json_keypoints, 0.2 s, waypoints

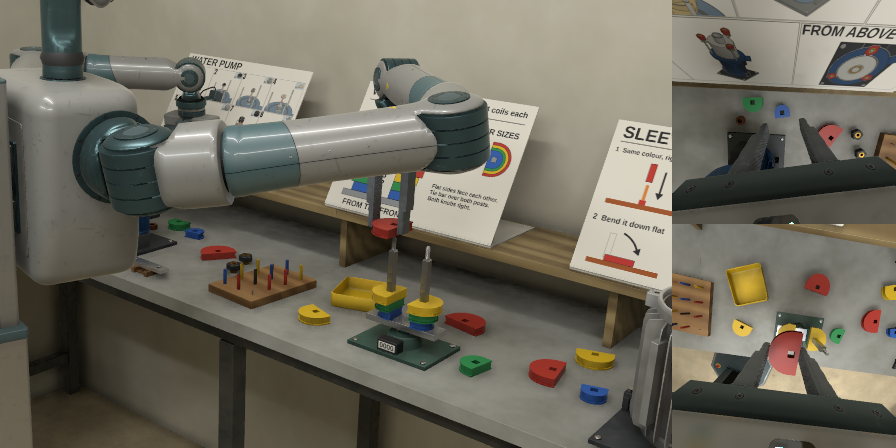R 571 -190 226, 0 0 -100, 26 -97 0, 53. L 562 509 141, 7 4 -100, 44 -90 0, 56. Base. Camera -483 -1404 707, 58 76 -29, 80 -60 5
{"right": {"points": [571.2, -190.0, 345.8, 561.9, -154.3, 226.0, 580.6, -224.8, 225.7]}, "left": {"points": [553.2, 505.2, 260.1, 579.1, 475.2, 140.5, 545.4, 543.7, 140.5]}, "base": [0.0, 0.0, 0.000]}

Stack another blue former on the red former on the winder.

{"right": {"points": [571.6, -190.1, 345.9, 563.4, -159.2, 226.0, 579.5, -220.1, 225.8]}, "left": {"points": [552.9, 513.3, 200.5, 578.9, 484.3, 80.8, 545.1, 552.7, 81.2]}, "base": [0.1, 0.1, 0.000]}
